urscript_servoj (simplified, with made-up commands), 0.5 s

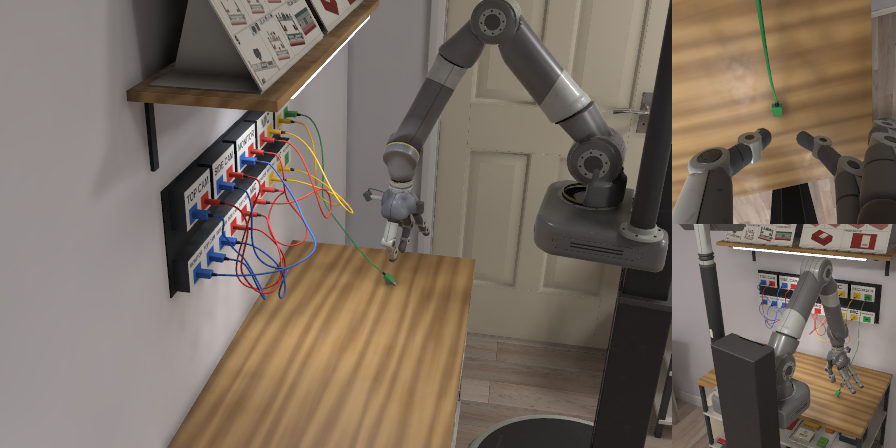R joints 2 36 4 119 -17 28 101, 523 4 884, 1 -3 -100, -14 -99 3, 33, tips 0 -29 176, 30 117 163, 0 27 178, -30 118 163. Torso joints 826. Base. Camera -7 1846 1852, 32 -85 -42, -93 -36 1
servoj([0.0302, 0.6289, 0.0651, 2.0812, -0.2951, 0.4952, 1.7581])
rq_move(199)
set_thumb([0.000, -0.029, 0.176])
set_index([0.030, 0.117, 0.163])
set_middle([0.000, 0.027, 0.178])
set_ring([-0.030, 0.118, 0.163])
set_torso([0.826])
set_base([0.000, 0.000, 0.0000])

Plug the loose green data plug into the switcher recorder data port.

servoj([0.0188, 0.7091, 0.0612, 1.9865, -0.2922, 0.5206, 1.7526])
set_thumb([0.000, -0.030, 0.176])
set_index([0.030, 0.124, 0.157])
set_ring([-0.030, 0.124, 0.156])
set_base([0.000, 0.000, -0.0001])
